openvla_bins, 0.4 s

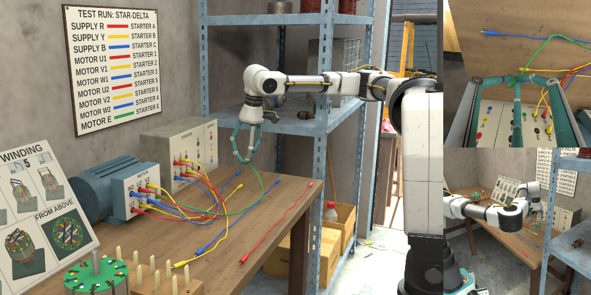R 78 47 1469, -13 92 36, -78 13 -61, 6, tips 0 -14 199, 6 4 197, -6 4 198. Base. Camera 533, -1 -96 -27

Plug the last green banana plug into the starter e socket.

77 137 131 141 57 110 0 128 128 128 128 128 128 128 128 128 128 128 128
